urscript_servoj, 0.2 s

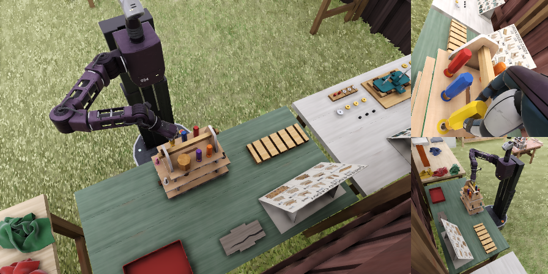R joints 100 48 -96 122 85 -52 20, 435 -39 325, 0 1 -100, 52 85 1, 12, tips 13 22 104, 13 55 105, 5 38 53, -9 36 47, -19 35 43. Torso joints 782. Base. Camera 994 -180 1300, -43 24 -87, 47 88 1
servoj([1.7466, 0.8351, -1.6769, 2.1350, 1.4790, -0.9016, 0.3491])
rq_move(218)
set_thumb([0.013, 0.022, 0.104])
set_index([0.013, 0.055, 0.105])
set_middle([0.005, 0.038, 0.053])
set_ring([-0.009, 0.036, 0.047])
set_little([-0.019, 0.035, 0.043])
set_torso([0.782])
set_base([0.000, 0.000, 0.0000])

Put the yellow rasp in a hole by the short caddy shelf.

servoj([1.7005, 0.8356, -1.6968, 2.1413, 1.4123, -0.8741, 0.3661])
rq_move(255)
set_thumb([0.014, 0.034, 0.101])
set_index([0.015, 0.045, 0.102])
set_little([-0.018, 0.035, 0.043])
